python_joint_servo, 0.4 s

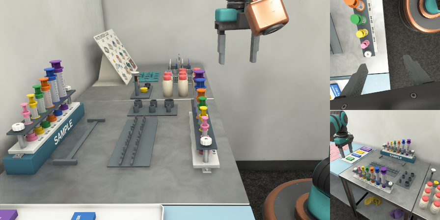R joints -2 -10 91 0 99 -74, 532 15 283, 0 -1 -100, -97 25 0, 70. Camera 941 641 430, -29 -88 -36, -94 33 -4
arm.servo_j([-0.035, -0.182, 1.587, -0.007, 1.735, -1.285])
arm.gripper.move(0.070)

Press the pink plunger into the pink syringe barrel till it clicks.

finish()
